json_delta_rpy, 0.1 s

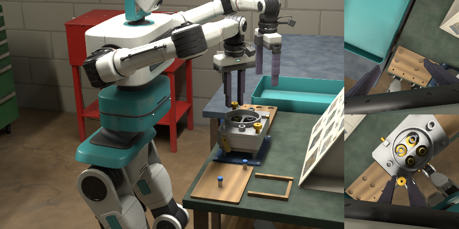R 385 30 128, 0 1 -100, -74 -67 0, 32. L 442 260 148, 0 0 -100, 59 -81 0, 128. Base. Camera 826 -1628 794, -34 86 -38, 93 36 -4

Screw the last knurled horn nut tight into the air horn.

{"right": {"position": {"x": 0.1, "y": -0.1, "z": -0.5}, "rotation": {"roll": 0.0, "pitch": 0.0, "yaw": 10.8}}}
